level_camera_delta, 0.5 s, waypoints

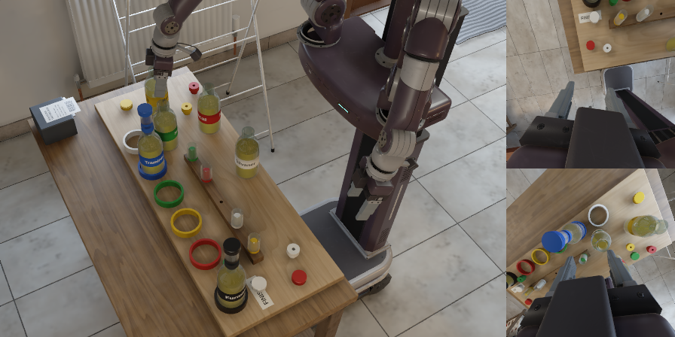R -223 1163 1264, -17 98 -3, -12 1 99, 60. L 294 1142 844, -20 98 -3, -17 -1 99, 60. Base. Camera 1478, 3 77 64, 100 -4 0

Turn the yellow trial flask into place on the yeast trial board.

R501537600500557500500 L499500500 B500500500
